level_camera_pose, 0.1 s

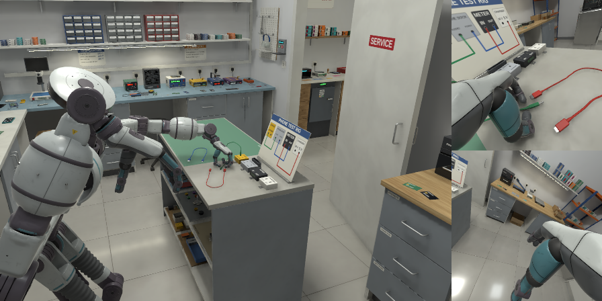R -201 423 801, 0 100 0, 99 0 12, 119, tips 21 -14 152, 30 130 154, 6 130 155. L -19 926 1987, -10 94 -31, -96 -1 28, 11, tips 24 -36 133, 26 -81 135, 9 -54 93. Base. Camera 1825, 0 38 93, 100 0 0
R450606450500600500599500512119t500500500i500500500m500500500 L495732747490594469404499528011t500500500i500500500m500500500 B500500500

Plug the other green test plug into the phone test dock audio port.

L495732747490594469404499528008t500498500i500504500
